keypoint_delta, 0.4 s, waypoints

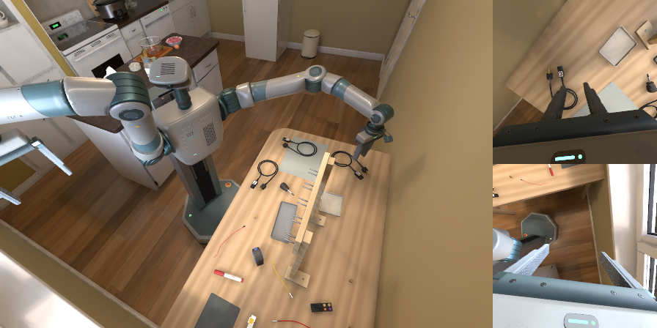R -628 501 357, 0 100 0, -72 0 -69, 128. L 509 878 726, -1 100 0, -89 -1 -45, 44. Base. Camera 1072, -5 78 62, 100 7 0

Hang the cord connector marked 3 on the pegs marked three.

R500500500 L548591512502501501503500499 B500500500
